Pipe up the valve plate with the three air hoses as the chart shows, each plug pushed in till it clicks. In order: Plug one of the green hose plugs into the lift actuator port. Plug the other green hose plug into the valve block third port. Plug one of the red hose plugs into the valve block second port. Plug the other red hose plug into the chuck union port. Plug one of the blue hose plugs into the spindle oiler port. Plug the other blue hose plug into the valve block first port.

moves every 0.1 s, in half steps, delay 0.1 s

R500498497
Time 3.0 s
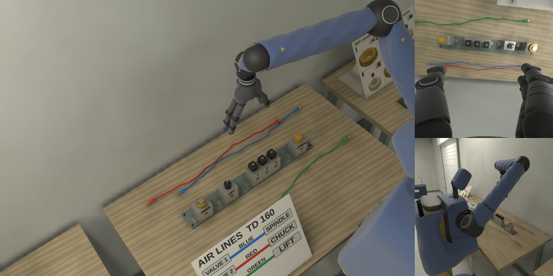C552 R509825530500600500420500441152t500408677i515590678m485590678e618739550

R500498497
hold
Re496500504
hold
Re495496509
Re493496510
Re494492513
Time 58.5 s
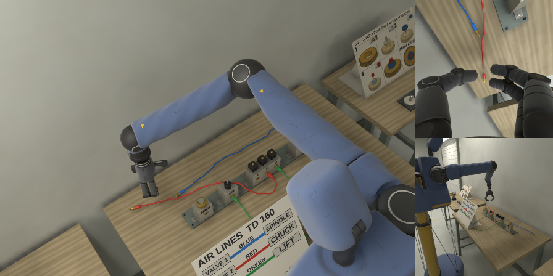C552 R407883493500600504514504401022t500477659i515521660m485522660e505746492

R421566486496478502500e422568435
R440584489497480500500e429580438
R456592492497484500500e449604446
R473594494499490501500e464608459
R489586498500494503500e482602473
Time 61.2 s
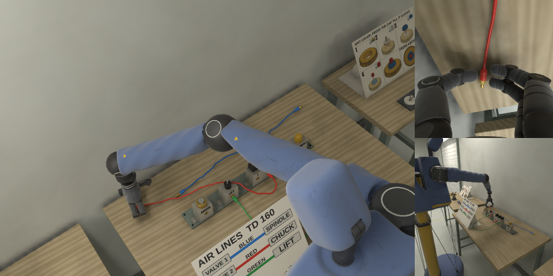C552 R391919492500600500530500405022t500477659i515521660m485522660e488781475

R501510499
R501510496
R501510496
R503508497
R503496497
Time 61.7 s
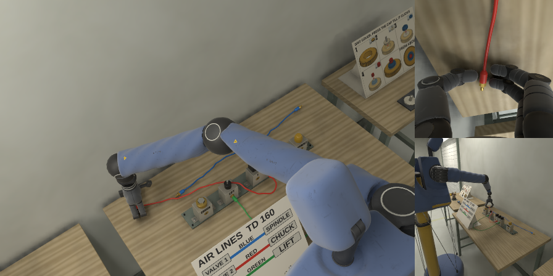C552 R391921492500600500530500405022t500477658i515521660m485521660e487783474

hold
hold
hold
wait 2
R501498499t500505500i500495500m500495500
R501500499
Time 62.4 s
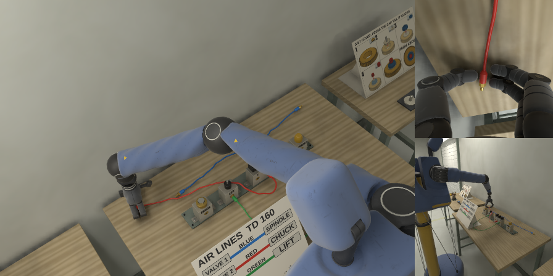C552 R391921492500600500530500405022t500477659i515521660m485521660e488783474

Rt500504500i500495500m500495500
Rt500503500i500495500m500495500
Rt500503500i500495500m500495500
Rt500498500i500495500m500501500
Ri500495500m500501500
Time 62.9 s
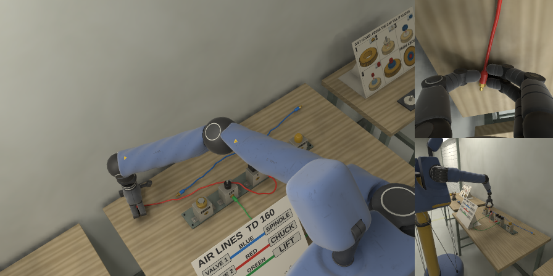C552 R391921492500600500530500405010t500482659i515514660m485515660e487783474

Ri500495500
Ri500495500
Ri500495500
Rt500502500i500499500
Rt500507498i500497498m500496498
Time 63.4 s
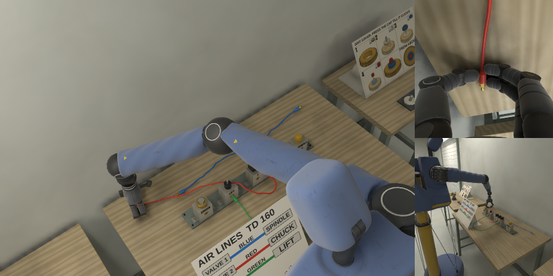C552 R391921492500600500530500405010t500479659i515509660m485516660e487783474

Rt500511495i500494496m500492496
Rt500513493i500490494m500490495
hold
Rm500490495
hold
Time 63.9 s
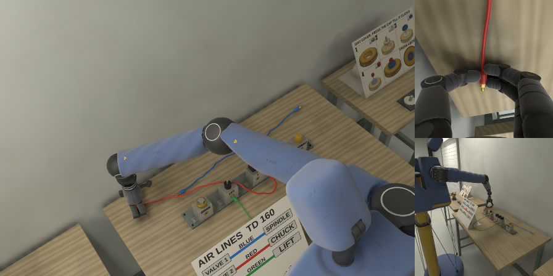C552 R391921492500600500530500405006t500483657i515509660m485515660e487783474

hold
hold
hold
R503474497
R503448497
R507420501500504500500
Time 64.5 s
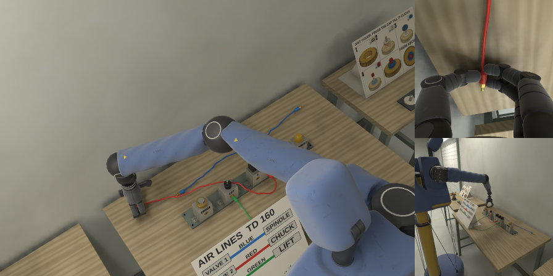C552 R391918492500600500530500405006t500483657i515509660m485515660e488782474

R513404501500510500500t500510495i500491495m500491496
R520392505500516500500t500509496i500492496m500492497
R524388506499522499500t500510495i500491495m500491496
R530388506499524499500t500511495i500489494m500490495e534436534
R536390505499526499500
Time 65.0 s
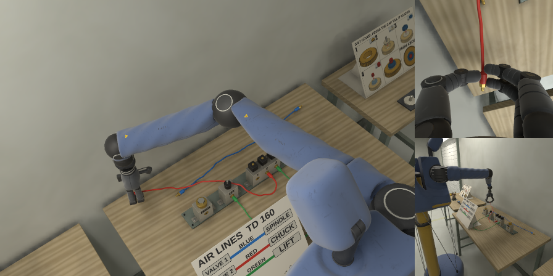C552 R396890494499600501515501401006t500483657i515509660m485515660e498761488

R551400497499526499500
R570416491497528497500m500489495
R588438483499530499500e572460552
R601460475499530499500e577448548
R607480468497530497500e576462544
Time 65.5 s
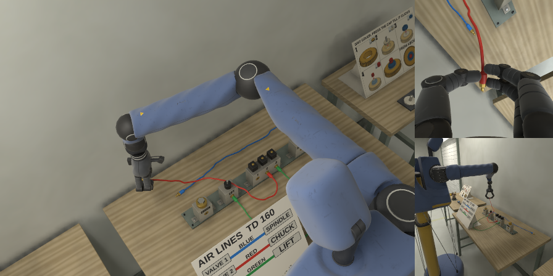C552 R415871491499600501490501401006t500484657i515509661m485515661e518746502

R609492466497528497500
R610498465497526497500
R609498466499524499500
R610498465499524499500e583504537
R609498463497526497500e577506532
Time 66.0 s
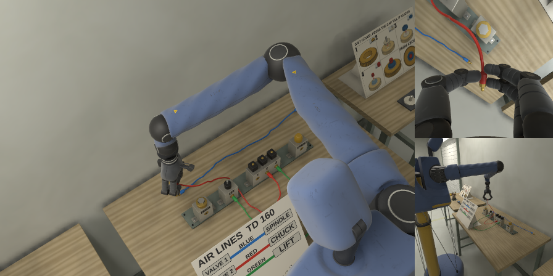C552 R441870484499600501469500405006t500484657i515509661m485515661e536744512

R609498463498526496500e576498529
R607498465500526497500e570470521
R609498466499526499500e573472518
R607500465497528497500e575490519
R603520464497530497500
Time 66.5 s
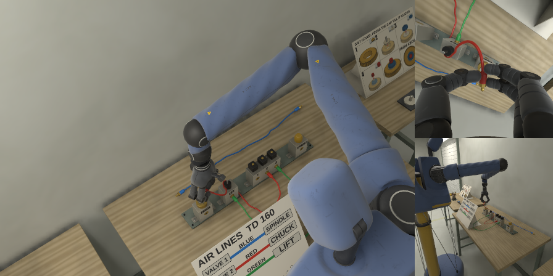C552 R470869476499600501448500415006t500484657i515509661m485515661e557740519

R589544464499532499500
R552574469499532499500i500490494m500490495
R510594474499530499500t500508497i500491495m500492496e486574504
R479604478500524497500e456578495
R465600482500520497500t500509496m500491496e453578492
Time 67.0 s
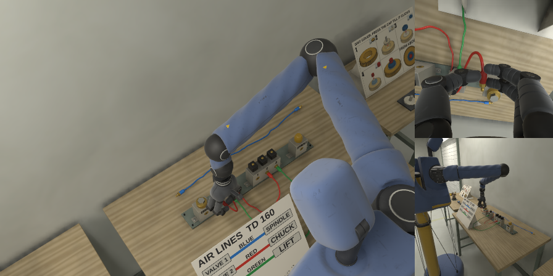C552 R483890468500600500425500434006t500483658i515509661m485515661e562755522

R458588481500514500500t500511495i500489494m500490495e456574489
R457578482t500512494i500488493m500489494e454566485
R461562484e468568487
R468544487
R481522491
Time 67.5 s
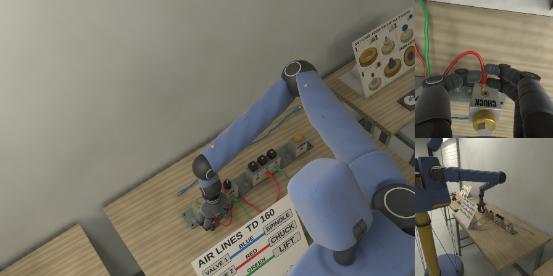C552 R473908464501600500421501439005t500484657i515509661m485515661e552770519

Rt500510496i500489494m500490495
Rt500508497i500491495m500491496
hold
Rm500491495
hold
R499498499
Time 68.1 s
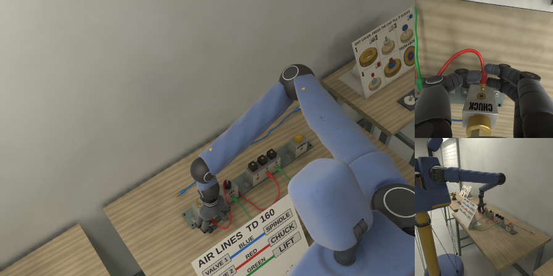C552 R472910464500600500421500439006t500484658i515509662m485515662e550773518

R497498497
R497496497
hold
hold
hold
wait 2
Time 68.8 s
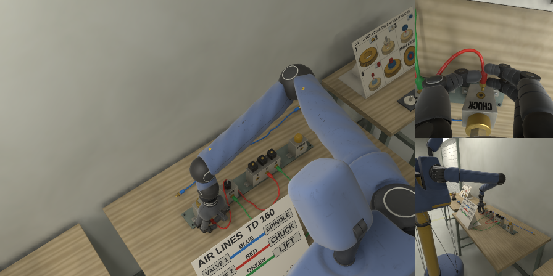C552 R471910464500600500421500439006t500484658i515509662m485515662e550773518

hold
hold
hold
hold
hold
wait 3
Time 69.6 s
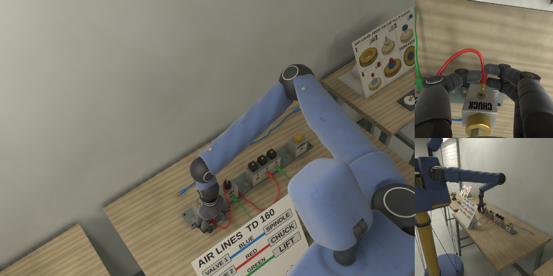C552 R471910464500600500421500439005t500485658i515509662m485515661e550773518

hold
R499498499500502500500
R496498502500504500500
R495500506500504500500
R493500507500504500500
R493498507500504500500
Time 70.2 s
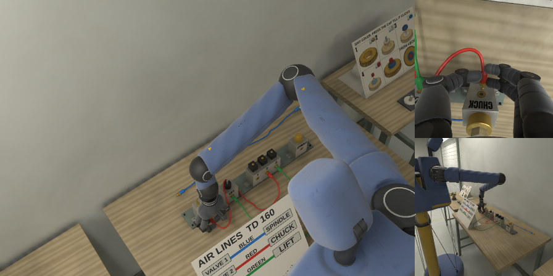C552 R471910465500600500420500440005t500485658i515510662m485514661e550773518

R493496507
R493498507
R493498507
R493498507
R492496509t500509496i500489494m500491495
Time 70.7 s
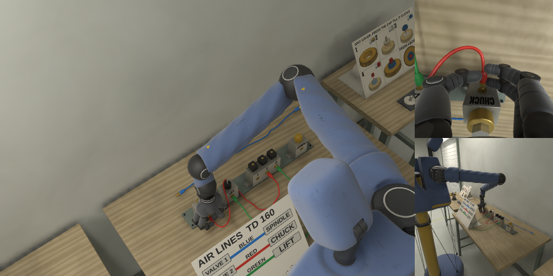C552 R469910467501600499419500441005t500485658i515510662m485514661e550773518

R489498512t500510495i500488493m500490495
R487498515t500511494i500487492m500489494
R483498519
R483498522500498500500
R483498522500496500500
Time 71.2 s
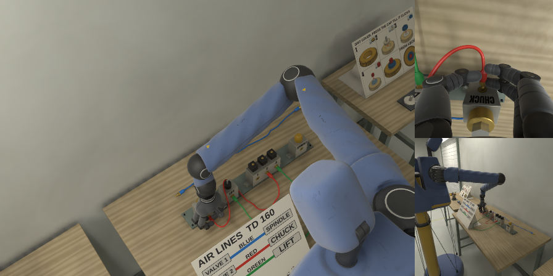C552 R469910468500600499419500441005t500484658i515510662m485513660e550774518

R499498499500500500500
R497498497500500500500
hold
R497496500
hold
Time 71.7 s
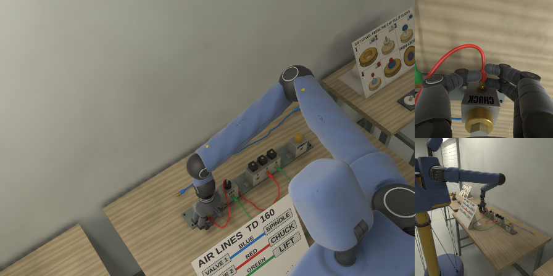C552 R468910468501600499420500440005t500484658i515510662m485513660e550774518

hold
R497496500
R498496496501498501500
R502496491
R506496487
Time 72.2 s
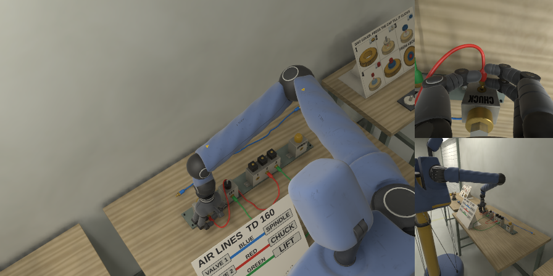C552 R468910467500600499420500439005t500484658i515510662m485513660e550774518

R509496484t500509495i500489494m500493496
R511496485m500493497
R509498487
R505498491i500490494
hold
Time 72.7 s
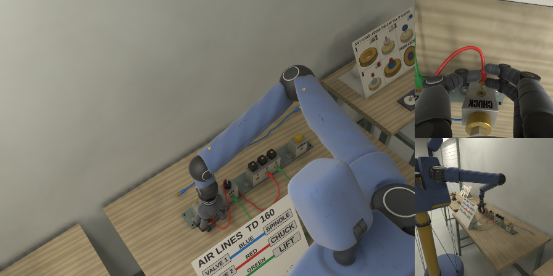C552 R471910465500600499421500439005t500484658i515510662m485513660e551774518

hold
R500498497
hold
hold
R501498496
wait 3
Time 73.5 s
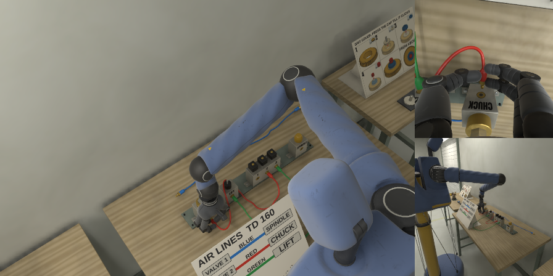C552 R471910464500600499421500439005t500484658i515510662m485513660e551774518

R499496499
R496496502501502501500
R493496505503502503500
R493496507
R493496507503500503500
R493498507
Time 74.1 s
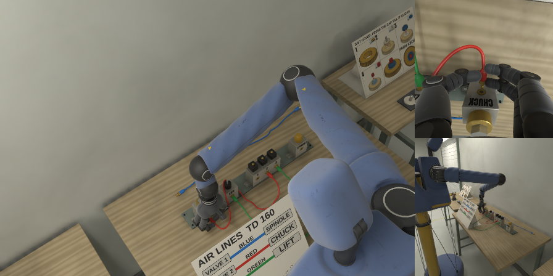C552 R469909466499600501420500440005t500484658i515510662m485513660e551774518

R492498506
R492496506
R492496506e496494499
R492498509i500489494m500492496
R489498512t500511494i500488493
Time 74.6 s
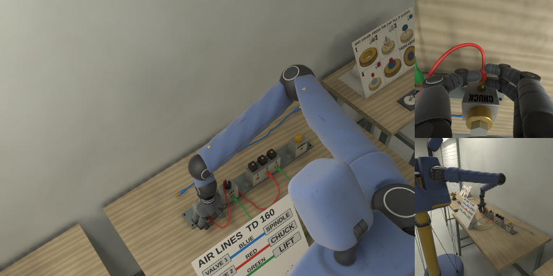C552 R468909468499600501420500440005t500484658i515510662m485513660e550773518

R487498515t500512494i500487493m500490495
R484498518t500512493i500487492
R483498522501500501500
R480498525501498501500
R499498499
